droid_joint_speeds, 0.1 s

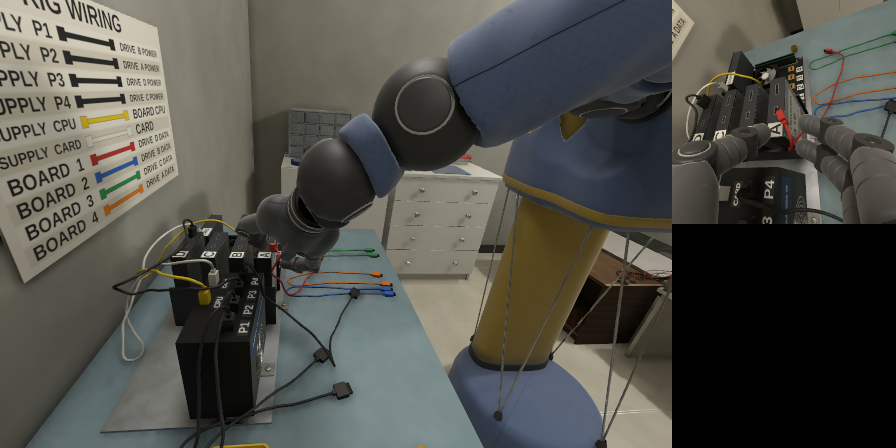R joints 109 18 117 95 9 41 52, 332 -955 977, -68 -30 -67, 0 91 -40, 28, tips 0 -26 177, 15 24 178, -15 25 178. Torso joints 684. Base. Camera 787 -901 1231, -91 9 -41, 7 100 7

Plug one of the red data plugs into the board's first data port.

[-0.03, 0.04, 0.00, 0.00, 0.01, -0.05, -0.01, 0.81, 0.000, 0.000, 0.000, 0.000, 0.000, 0.000, 0.000, 0.000, 0.000, 0.000, 0.000, 0.000, 0.00]
